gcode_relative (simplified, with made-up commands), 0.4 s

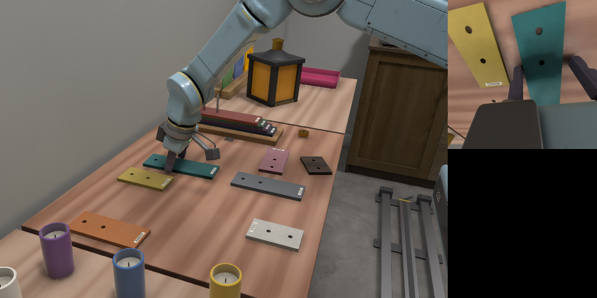R 724 -48 16, 24 1 -97, 5 -100 0, 68. Base. Camera 359 673 459, 28 -85 -44, -94 -34 5

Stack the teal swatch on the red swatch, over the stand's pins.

G91 G1 X-0.1 Y-1.1 Z-2.2
